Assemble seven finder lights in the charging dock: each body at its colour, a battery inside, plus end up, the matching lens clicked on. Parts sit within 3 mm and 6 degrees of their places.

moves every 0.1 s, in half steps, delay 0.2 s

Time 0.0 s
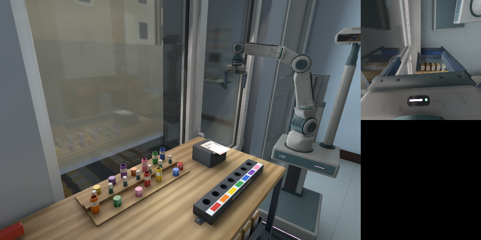C519 R593551572500600501579500439110e674510543

hold
B501500504
B502500514
B505500529
R499500497 B508500544
B510501557
B511501566
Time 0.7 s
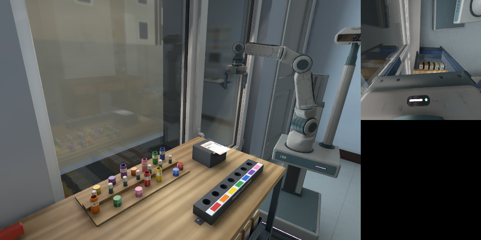C519 R591551562500600500583500445110e674510539

R501500498 B513501573
B514501576
B514501578
B513501577
B512501572
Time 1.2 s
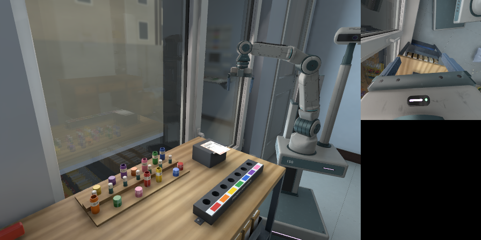C519 R590551525500600501595500468110e677510524

B511501565
B510501554
B508501542
R499500502 B505500528
B503500514
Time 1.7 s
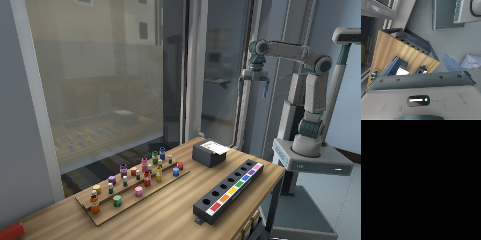C519 R597551493500600501600500491110e681510513

R498498504 B504500504
B511500499
R500500500 B521500499
B531500499
B541500499
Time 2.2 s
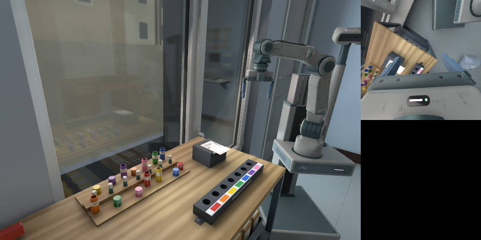C519 R598551488500600501600500492110e682510508

B549500499
B556500499
B562500499
B567500499
B570500499
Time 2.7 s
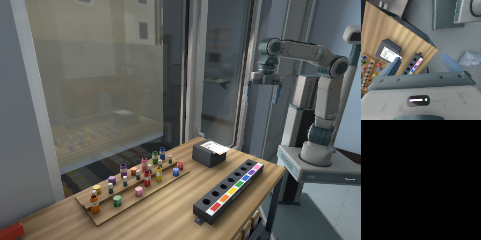C519 R596551462500600501600500492110e680510482

B572500499
B572500499
B570500499
B566500499
B562500499
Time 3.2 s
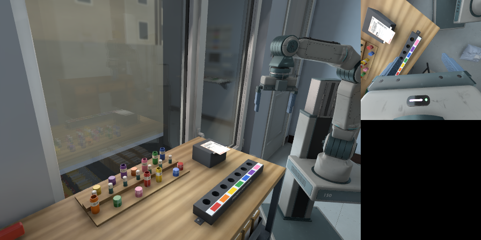C519 R593551425500600501600500492110e677510445

B556500500
B549500500
B541500500
B532500500
B522500500
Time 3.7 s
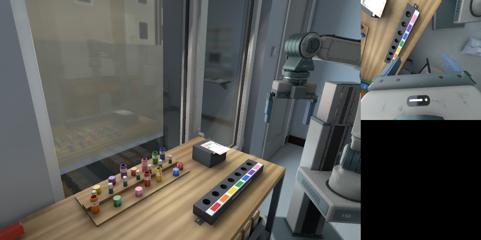C519 R590551397500600501600500491110e675510417

B511500500
B505500497
B507500488
B515500474
B523499459
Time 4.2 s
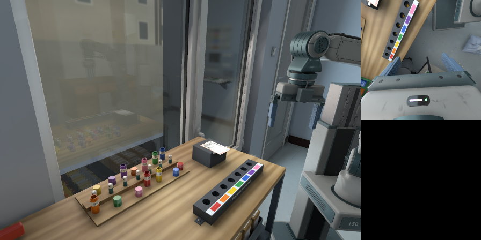C519 R589551392500600501599500489110e674510411

R498500499 B530498447
R499500502 B536498437
B541497431
B544497425
R499500502 B547497421
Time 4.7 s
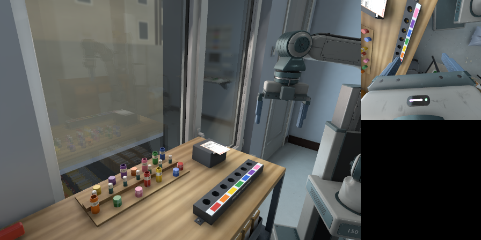C519 R579551398500600501596500472110e665510400

B547496421
B547496421
B544497425
B541497433
B536497439
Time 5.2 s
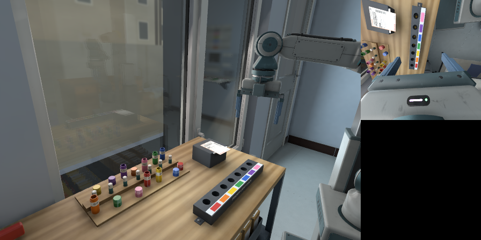C519 R566551409500600501584500446110e650510387

B530498449
R500500500 B523499463
B516499476
R501500498 B508499487
R501500498 B506499496
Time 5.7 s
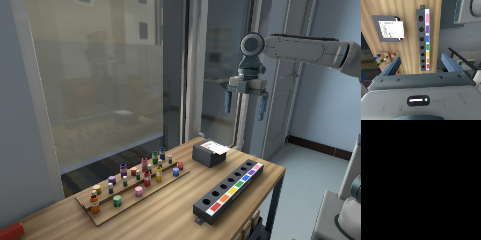C519 R559551418500600501573500432110e638510382

B513499500
B526499500
B539499502
B550500504
B559500504
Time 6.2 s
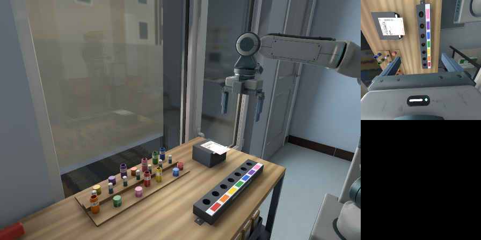C519 R552551410500600500573500431110e632510375

B564500503
R498500499 B567500501
B567500502
B564500502
B558500502
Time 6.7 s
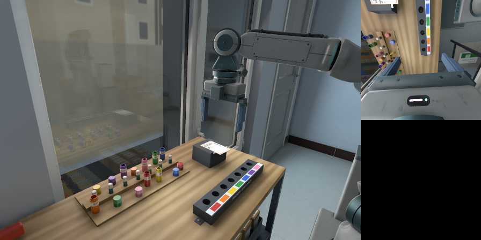C519 R528551384500600501573500432110e609510351

B550500501
B541500501
B529500501
B516500501
hold
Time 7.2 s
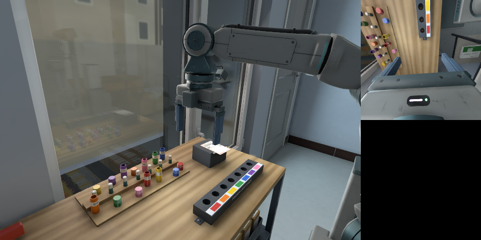C519 R513551368501600501573500432110e593510333

hold
hold
hold
hold
R500496500 B500500500
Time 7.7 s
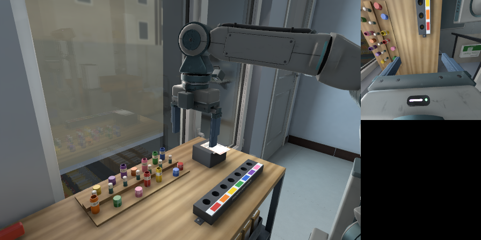C519 R513551368500600501573500432110e592510332

R500488500e500488500
R500474500e500472500
R500462500e500460500
R500452500e500458500
R500446500e497458501
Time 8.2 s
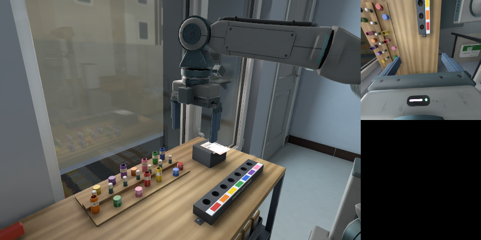C519 R513545368500600501573500432110e592505332

R500450500e497458501
R500456500e498458499
R500458500e500458500
R500460500e500458500
R500460500e500458500
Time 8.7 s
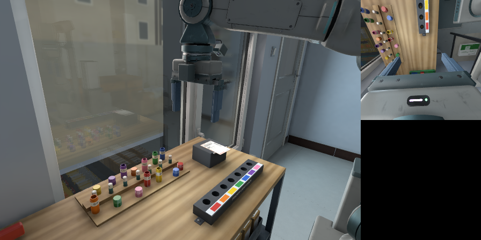C519 R513533368500600501573500432110e591494332

R500460500e500458500
R501458498e500458500
R500458500e500458500
R500458500e500458500
R500458500e500458500
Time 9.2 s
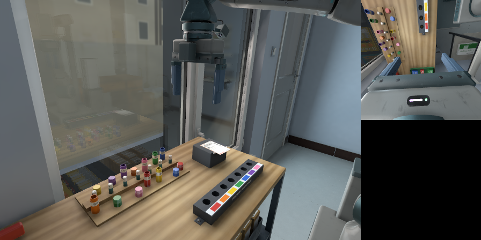C519 R513522368500600501573500432110e591484332

R500460500e500458500
R500466500e503456499
R500480500e504466500
hold
hold
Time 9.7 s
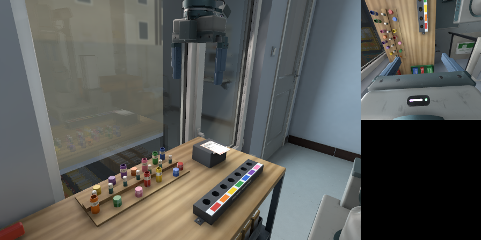C519 R513514368500600500573500432110e592473332

hold
hold
hold
R486500516500504500460
R473502530500510500460
R462510540500522500460
